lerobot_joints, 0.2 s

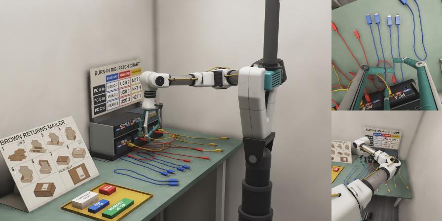R joints 74 35 -78 98 82 -93 21, 588 -120 123, -6 7 -100, 77 64 0, 85, tips 0 21 186, 25 14 199, -83 48 200. Torso joints 417. Base. Camera -510 1583 781, 50 -83 -25, -86 -51 0
{"j1.pos": 74.5, "j2.pos": 35.4, "j3.pos": -77.8, "j4.pos": 98.4, "j5.pos": 81.8, "j6.pos": -92.8, "j7.pos": 21.4, "grip.pos": 48, "thumb_x.pos": 0.0, "thumb_y.pos": 21.1, "thumb_z.pos": 185.7, "index_x.pos": 25.1, "index_y.pos": 14.5, "index_z.pos": 199.4, "middle_x.pos": -83.1, "middle_y.pos": 48.2, "middle_z.pos": 199.5, "t1.pos": 416.6, "forward.pos": 0.0, "left.pos": 0.0, "turn_left.pos": 0.0}

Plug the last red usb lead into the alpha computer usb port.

{"j1.pos": 73.5, "j2.pos": 31.8, "j3.pos": -80.7, "j4.pos": 88.8, "j5.pos": 82.2, "j6.pos": -89.7, "j7.pos": -2.8, "grip.pos": 48, "thumb_x.pos": 0.0, "thumb_y.pos": 21.8, "thumb_z.pos": 185.6, "index_x.pos": 25.2, "index_y.pos": 14.4, "index_z.pos": 199.3, "middle_x.pos": -82.9, "middle_y.pos": 48.3, "middle_z.pos": 200.0, "t1.pos": 416.4, "forward.pos": -0.1, "left.pos": 0.0, "turn_left.pos": 0.0}
